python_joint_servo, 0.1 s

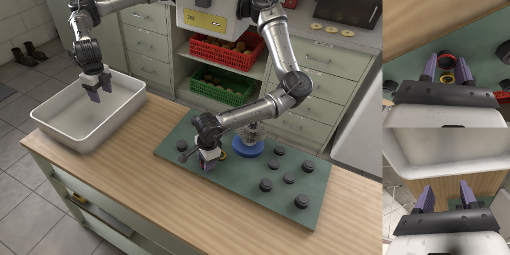R joints 84 29 -84 82 84 -92 -41, 602 -151 191, 0 0 -100, -100 -6 0, 55. L joints 61 41 -71 82 69 -87 3, 581 281 44, 0 0 -100, -57 -82 0, 40. Torso joints 332. Base. Camera 1103 520 813, -60 -35 -72, -50 87 0
right.servo_j([1.467, 0.512, -1.465, 1.440, 1.471, -1.614, -0.710])
right.gripper.move(0.055)
left.servo_j([1.064, 0.718, -1.236, 1.438, 1.202, -1.510, 0.058])
left.gripper.move(0.040)
torso.move(0.332)
base.move(0.000, 0.000, 0.000)

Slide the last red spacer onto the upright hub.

right.servo_j([1.466, 0.512, -1.465, 1.441, 1.471, -1.614, -0.708])
left.servo_j([1.078, 0.768, -1.218, 1.520, 1.225, -1.553, 0.085])
left.gripper.move(0.029)
